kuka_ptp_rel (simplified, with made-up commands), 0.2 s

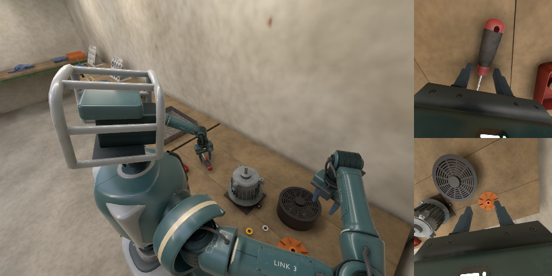R joints 88 63 -81 93 -90 97 -140, 476 -361 252, 0 1 -100, -16 -99 -1, 50. L joints 82 52 -114 90 -96 59 110, 463 305 25, 1 -1 -100, -93 36 -1, 48. Torso joints 447. Base. Camera -29 -423 869, 46 64 -61, 76 -64 -10

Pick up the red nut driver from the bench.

L: PTP_REL {A1 -0.74, A2 -0.46, A3 -0.02, A4 -0.80, A5 -0.16, A6 -0.61, A7 -0.15}
